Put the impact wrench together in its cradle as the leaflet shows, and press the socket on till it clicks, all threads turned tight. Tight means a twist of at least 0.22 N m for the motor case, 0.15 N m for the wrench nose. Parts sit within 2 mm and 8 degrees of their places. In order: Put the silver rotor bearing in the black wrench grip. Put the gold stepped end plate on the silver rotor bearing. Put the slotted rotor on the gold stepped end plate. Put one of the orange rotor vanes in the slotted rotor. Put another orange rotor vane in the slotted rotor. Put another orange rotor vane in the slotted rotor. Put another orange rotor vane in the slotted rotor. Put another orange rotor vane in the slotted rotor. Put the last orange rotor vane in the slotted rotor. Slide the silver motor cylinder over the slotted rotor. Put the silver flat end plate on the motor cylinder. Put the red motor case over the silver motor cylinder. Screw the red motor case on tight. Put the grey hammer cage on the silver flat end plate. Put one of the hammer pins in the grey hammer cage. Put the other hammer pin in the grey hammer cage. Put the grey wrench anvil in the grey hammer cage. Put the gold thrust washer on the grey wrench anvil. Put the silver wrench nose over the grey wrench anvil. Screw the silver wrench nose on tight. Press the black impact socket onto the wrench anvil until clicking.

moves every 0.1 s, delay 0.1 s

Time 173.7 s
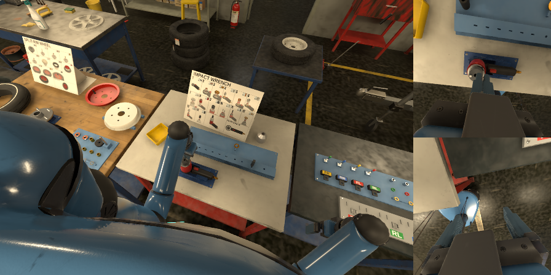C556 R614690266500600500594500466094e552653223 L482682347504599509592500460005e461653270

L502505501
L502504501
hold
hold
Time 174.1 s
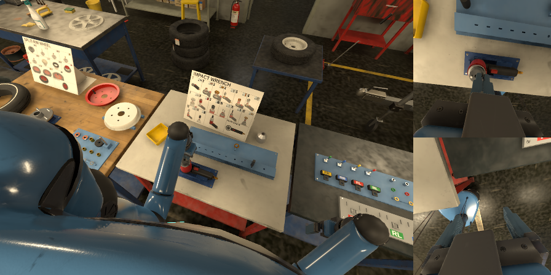C556 R614690266500600500594500466094e552653223 L481683347504600509592500460005e461653270

hold
L502502501
hold
L501503501
L501504501
L502505501
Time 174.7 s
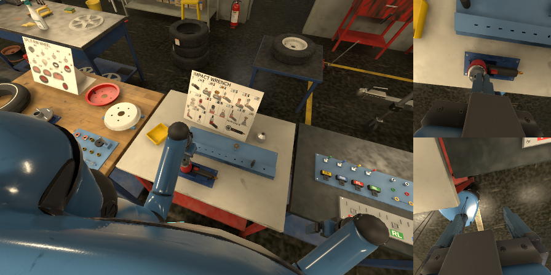C556 R614690266500600500594500466094e552653223 L481684347504600509592500460005e461653270

L502505501
hold
hold
hold
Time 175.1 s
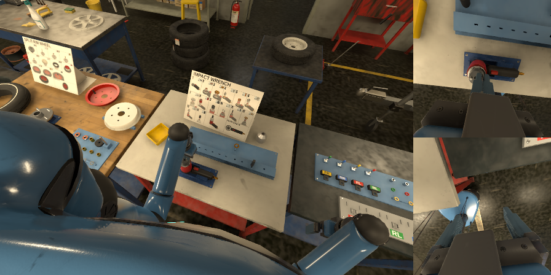C556 R614690266500600500594500466094e552653223 L482686347504600509592500460005e461653270

L501506500
L501510500
L501509501
L502506501500500500510
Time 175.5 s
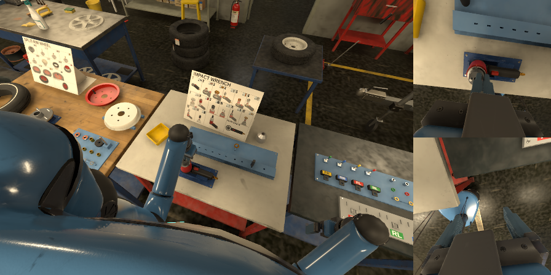C556 R614690266500600500594500466094e552653223 L481688347504600509592500460005e460653269

L502504501500500500505
hold
hold
hold
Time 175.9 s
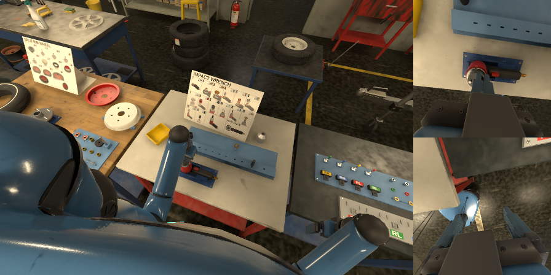C556 R614690266500600500594500466094e552653223 L482689347504600509592500460008e460653268

hold
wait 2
L501494500
L503488500500500500518
L510488502
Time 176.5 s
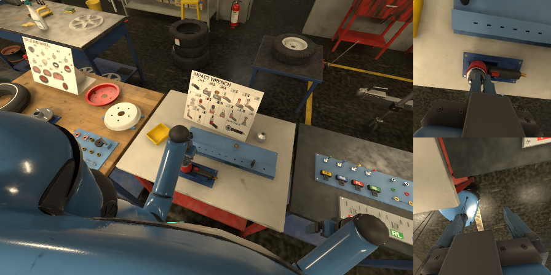C556 R614690266500600500594500466094e552653223 L481688347504600509592500460010e460653269

L519492502
L531496502501499500500
L542500503
L553504503502499499500
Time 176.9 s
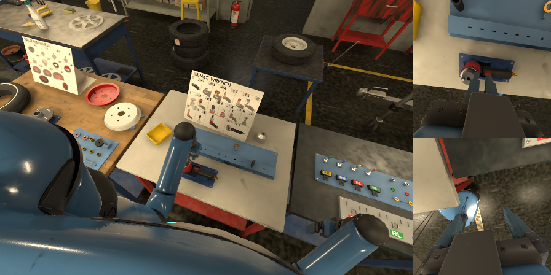C556 R614690266500600500594500466094e553653223 L492684348504599510592500461028e463653273

L562506504
L565508504502499499500
L565509505502499499500
L565510504502499498500
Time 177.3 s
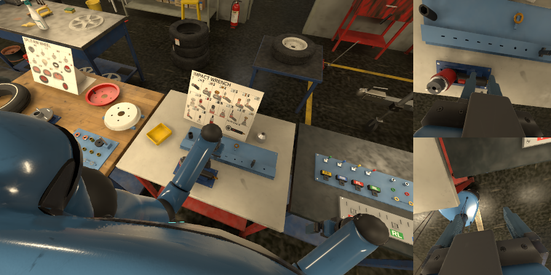C556 R614690266500600500594500466094e552653223 L514686349504599513592501462028e470652279

L565510504502499498500
L565511504502499499500
L563511504502499499500
L557510504502499498500
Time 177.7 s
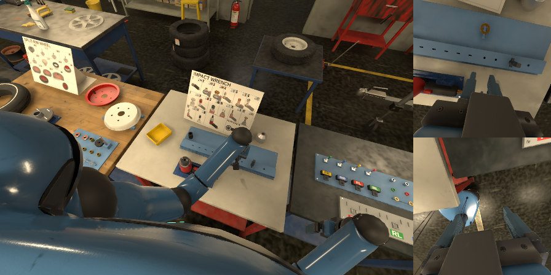C556 R614690266500600500594500466094e552653223 L542690350505599516593501464028e484647288

L548509504
L535509503501500499500
L524508503501500499500
L512507502
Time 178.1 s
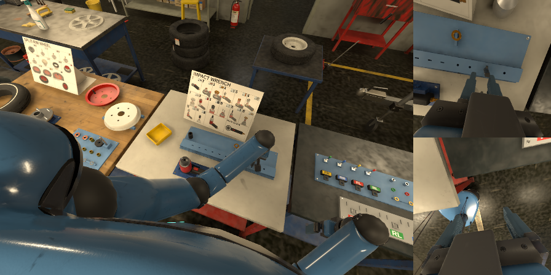C556 R614690266500600500594500466094e552653223 L563694351506598518593501465028e497640293

L504506501
L502505502
L502504502
L502503502
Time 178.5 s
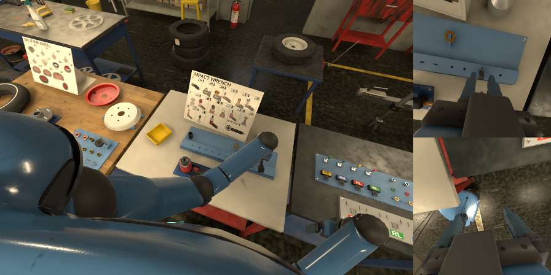C556 R614690266500600500594500466094e552653223 L566696351507598519594500465028e499639294

hold
hold
hold
L501513500
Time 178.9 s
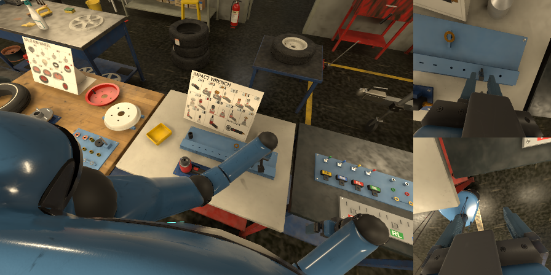C556 R614690266500600500594500466094e552653223 L566696352507598519594500465028e499639294

L501523500500501500500
L502518500
L502507501
hold
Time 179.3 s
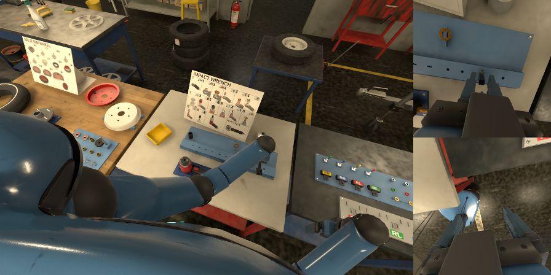C556 R614690266500600500594500466094e552653223 L566702351507598518593500464028e499639294

L502501501500500500472
hold
hold
hold
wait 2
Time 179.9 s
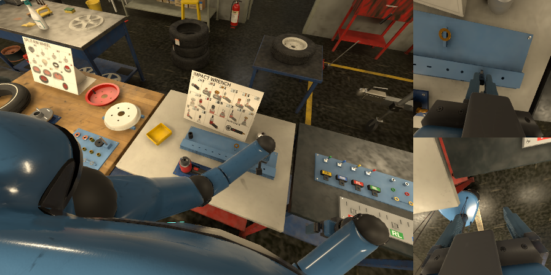C556 R614690266500600500594500466094e552653223 L566702351507598519593500464012e499639294

L501502501
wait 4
L502503501
hold
hold
L502493501
L500484501
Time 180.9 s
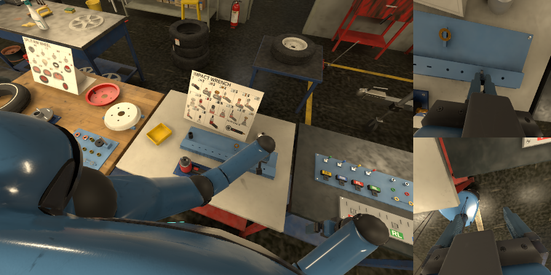C556 R614690266500600500594500466094e552653223 L566702351507598519593500464012e499639294

L494479501
L486479500
L475480499
L465481499
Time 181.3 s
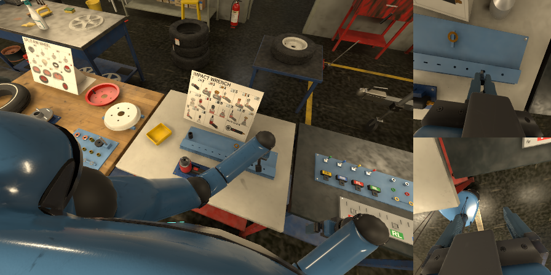C556 R614690266500600500594500466094e552653223 L562694351508598519593500464012e496641293

L455482499
L448482499
L445482498
L445483498
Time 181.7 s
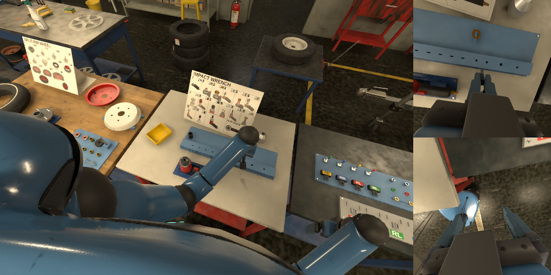C556 R614690266500600500594500466094e552653223 L543684350508598519593499464012e483647287

L445484498
L445484498
L445485499500499501500
L445486499
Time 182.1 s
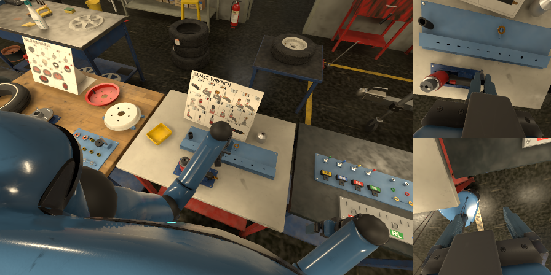C556 R614690266500600500594500466094e552653223 L518676349508598519593499464012e471651280

L444488498501499501500
L445491497503500500500
L452496497502500500500
L460500498
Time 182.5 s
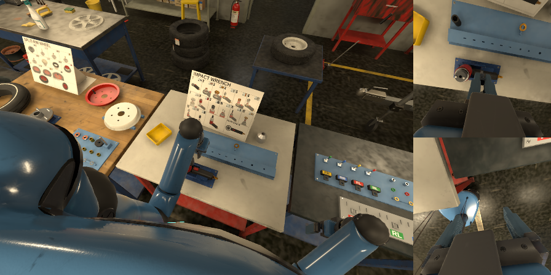C556 R614690266500600500594500466094e552653223 L493671348509597521593499464012e462653272

L472504500499500501500
L482507502498500502500
L492507503
L499506502499500501500
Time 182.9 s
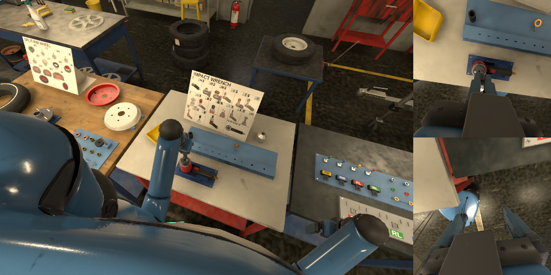C556 R614690266500600500594500466094e553653223 L479672347508598520593500464012e460653268

L501506501
L502506501
L502505501
L501503501
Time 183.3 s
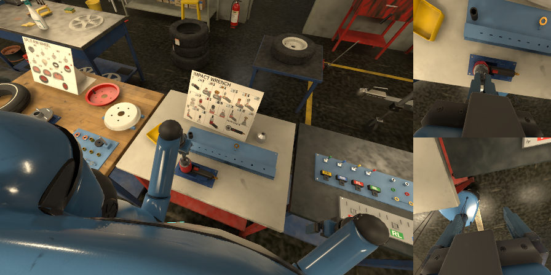C556 R614690266500600500594500466094e552653223 L478674348507598519593500464012e460653268

hold
L502501501
hold
hold
hold
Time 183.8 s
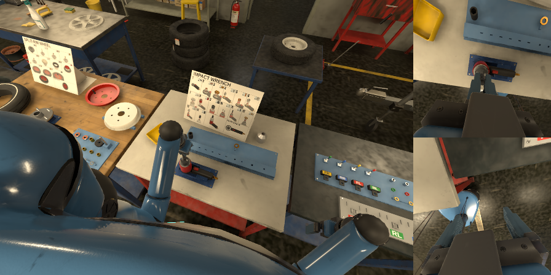C556 R614690266500600500594500466094e552653223 L478675348507598519593500464012e460653267

hold
hold
L502500501
hold
hold
L501500500
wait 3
L502502500
L502504500
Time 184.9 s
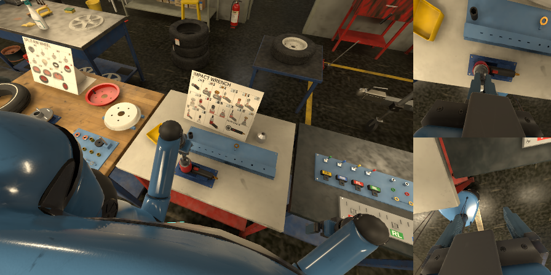C556 R614690266500600500594500466094e552653223 L478675348507598519593500464012e460653267

L501505500
L501505500
L501504500
L502503501
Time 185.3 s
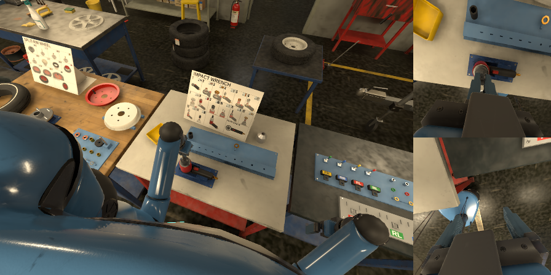C556 R614690266500600500594500466094e552653223 L478676347507598519593500464012e460653266

L502502501
hold
hold
L501503501
L501506501
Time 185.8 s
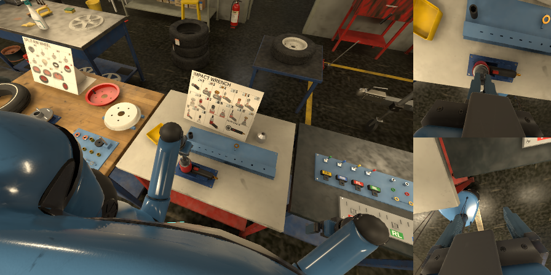C556 R614690266500600500594500466094e552653223 L478677347507598519593500464012e460653266

L502507501
L502506501500499500510
L501503501500499500505
hold
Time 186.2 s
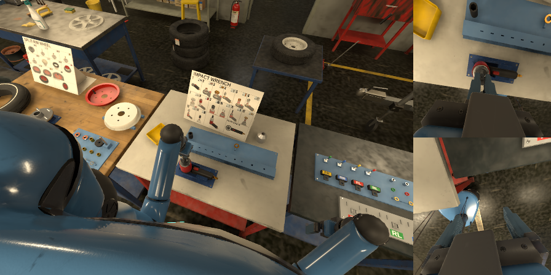C556 R614690266500600500594500466094e552653223 L478679348507598519594500465012e460653265

hold
L502501500
hold
hold
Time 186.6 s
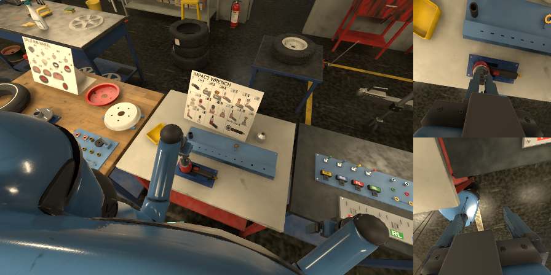C556 R614690266500600500594500466094e552653223 L478679347507598519594500465017e459653265

hold
L502492501
L503483502500500500529
L508483504
L516488507501500500500
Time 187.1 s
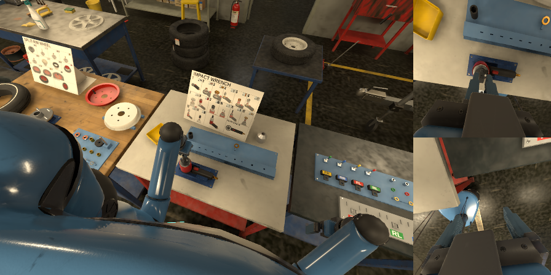C556 R614690266500600500594500466094e552653223 L478675348507598519594500465017e460653267

L527494513502499499500
L536501518502499499500
L545510523504498499500
L551518527505498498500
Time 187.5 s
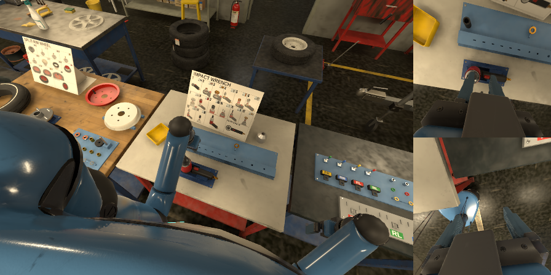C556 R614690266500600500594500466094e552653223 L491673354508597523594500467046e464653276

L554524528505498498500
L555528528505498498500
L554531527505498498500
L554532527505498498500
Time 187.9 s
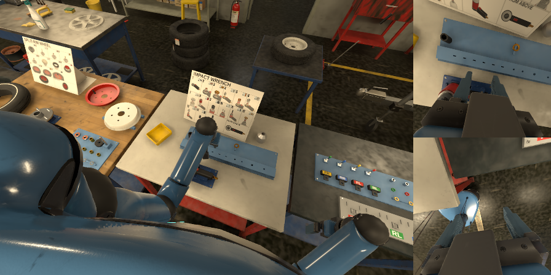C556 R614690266500600500594500466094e552653223 L512682364509595529595500469046e470651283

L554533527505498498500
L553533527506498498500
L547531524505498498500
L540529520504499498500
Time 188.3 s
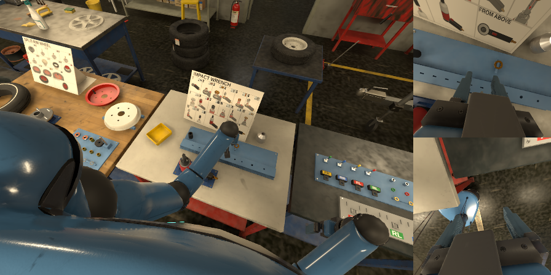C556 R614690266500600500594500466094e552653223 L535696376509593536596501473046e481646293

L529526515503499498500
L519521510
L510514505501500499500
L503509503
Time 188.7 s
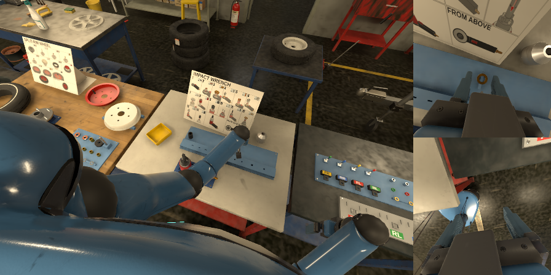C556 R614690266500600500594500466094e552653223 L548707383511591540597500474046e491640301

L501506502
L501504502
hold
hold
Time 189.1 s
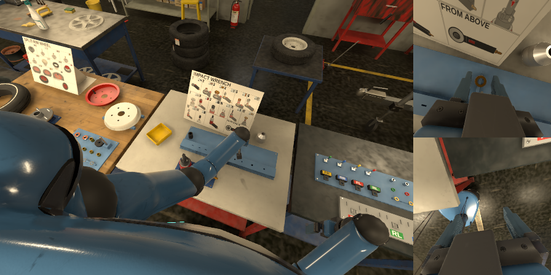C556 R614690266500600500594500466094e552653223 L548709383511591541597500474046e492639301

L502502501
hold
hold
L501511500
L502519500
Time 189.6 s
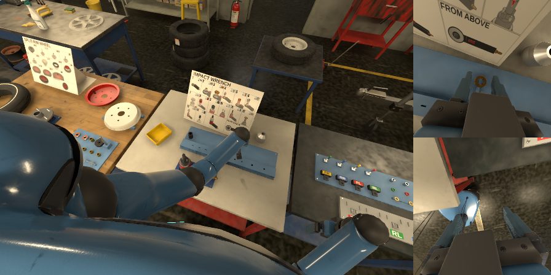C556 R614690266500600500594500466094e552653223 L548711383511591541597499474046e492639302

L502514500500500501500
L502506501
hold
hold
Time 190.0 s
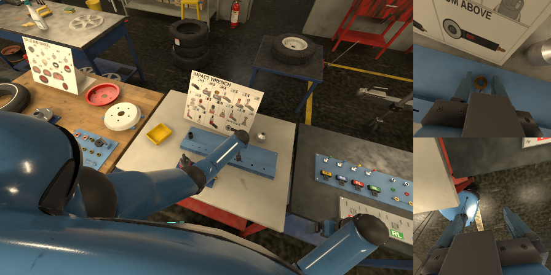C556 R614690266500600500594500466094e552653223 L549714383511591541597500474046e493638302

L501501501500500500460
L501502501500500500460
L501502501500500500460
hold
L502502501500500500463
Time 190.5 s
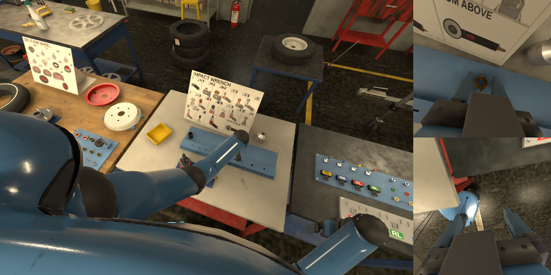C556 R614690266500600500594500466094e552653223 L549714383511591541597500474037e493639302

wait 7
L501503501
hold
hold
L502496501
L500487500
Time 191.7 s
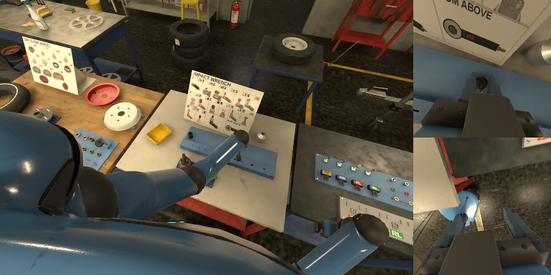C556 R614690266500600500594500466094e552653223 L549714383511591541597500474029e493639302

L495480498500498500500
L487476494500496500500
L476474489500494501500
L467472484500492501500
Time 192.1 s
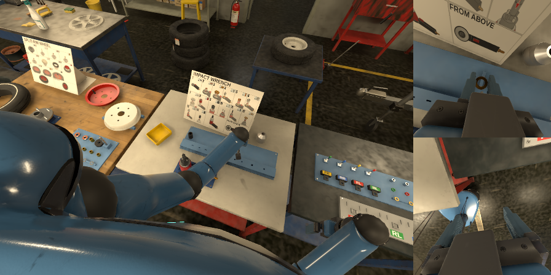C556 R614690266500600500594500466094e552653223 L545705381510591541597500477029e489642298

L457471480500489500500
L450470477500487500500
L448471475500487501500
L448471475499487501500
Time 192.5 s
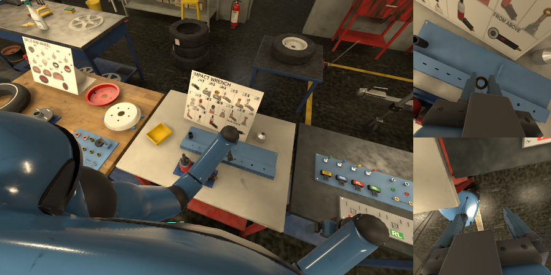C556 R614690266500600500594500466094e552653223 L527692373504590542600499492029e476649286

L447472475499486501500
L447474475500486501500
L447478475500487501500
L449482475500487501500
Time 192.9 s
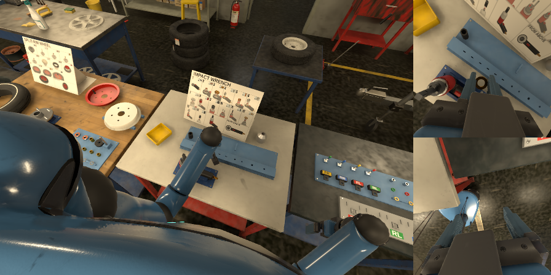C556 R614690266500600500594500466094e552653223 L503679361496591542599499512029e465653274

L455489478500488501500
L462496482499490501500
L473501487499492501500
L483504492500495501500
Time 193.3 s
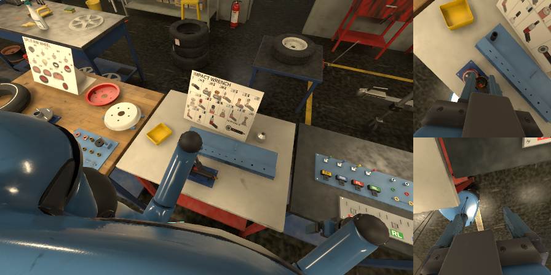C556 R614690266500600500594500466094e553653223 L482673351488591540596499529029e458653263

L492506497
L498506500
L501505501
L502503501
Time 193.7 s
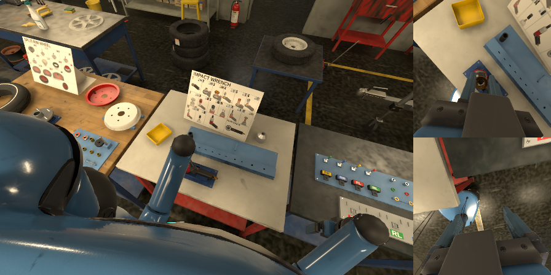C556 R614690266500600500594500466094e552653223 L477675349486591540594500533029e456653259

L502502501
hold
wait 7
L501501500
L502502500500499500500
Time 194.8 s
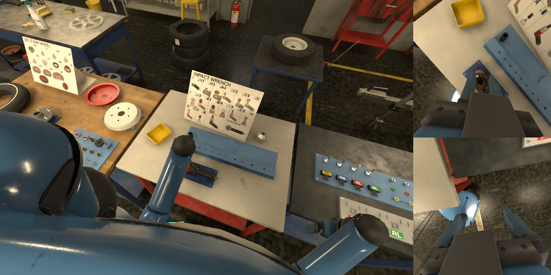C556 R614690266500600500594500466094e552653223 L477675349486591540594500533029e456653258

L502504500
L502505500
L501505500
L501504501
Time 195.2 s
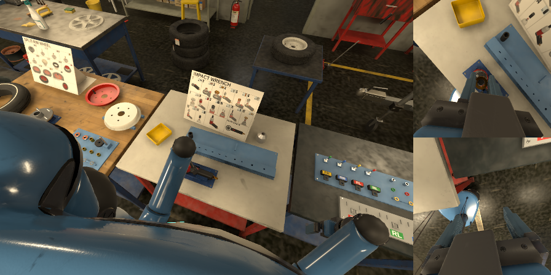C556 R614690266500600500594500466094e552653223 L477677348486591540594500534029e456653258

hold
hold
hold
L502507501
L502514501
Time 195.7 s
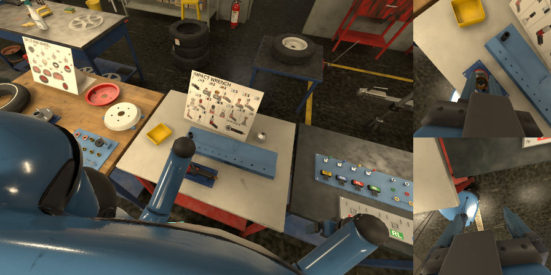C556 R614690266500600500594500466094e552653223 L477678348486591540594500534029e456653258

L502517500
L502517500
L501513500
L501509500500500500510
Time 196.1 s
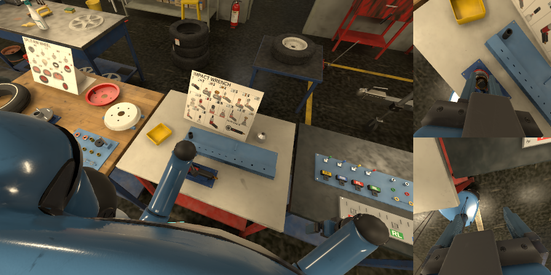C556 R614690266500600500594500466094e552653223 L477684349486591540594500534029e455653256

L502505501500500501505
hold
hold
hold
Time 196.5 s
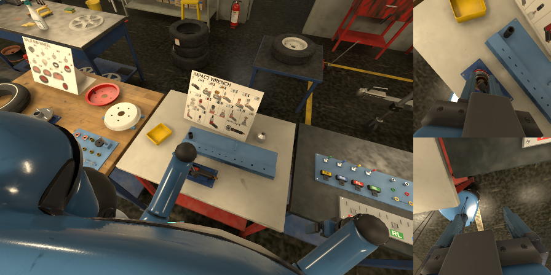C556 R614690266500600500594500466094e552653223 L477686348485590540594501534029e455653255

hold
hold
hold
L501491500
L501480500
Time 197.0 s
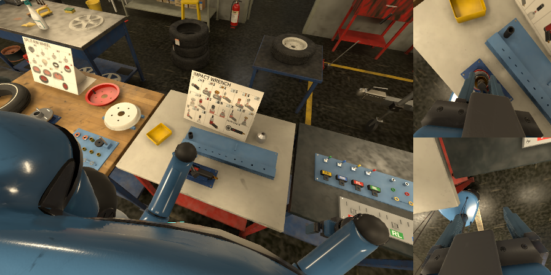C556 R614690266500600500594500466094e552653223 L477686348485590540594501534034e455653255

L502474501
L503474502500501500540
L509477504500502500540
L517480507500503500540
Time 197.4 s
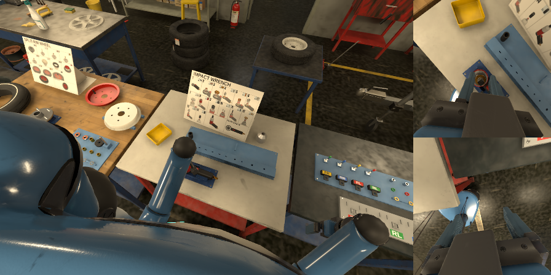C556 R614690266500600500594500466094e552653223 L477674349486590540595500533034e457653260

L527484512500504500537
L537488517500506501500
L547490521500508501500
L554490524500510500500
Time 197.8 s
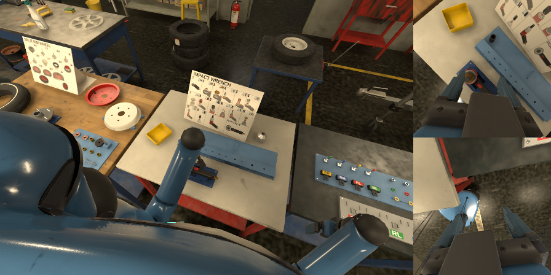C556 R614690266500600500594500466094e553653223 L488668353488590542596501527076e462653269

L556491524501511500500
L556493524501511500500
L556493524501510499500
L556493525501510499500
